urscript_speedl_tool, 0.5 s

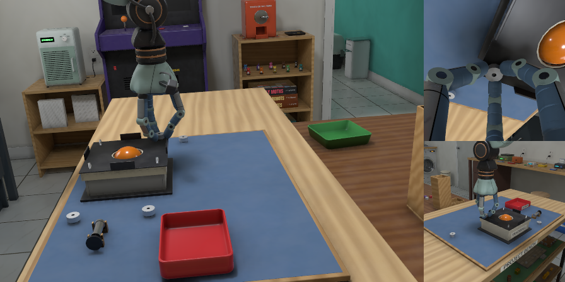R -130 304 888, -1 100 1, -100 -1 2, 17, tips 0 -17 146, 14 8 146, -13 9 147. Base. Camera 388, -2 35 94, 100 6 0

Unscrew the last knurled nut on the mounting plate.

speedl(in_tool([0.000, 0.001, -0.001, 0.00, 0.00, 1.91]), a=5)
rq_move(212)
set_thumb([0.000, -0.009, 0.002])
set_index([0.009, 0.007, 0.003])
set_middle([-0.012, 0.008, 0.003])
set_base([0.000, 0.000, 0.000])
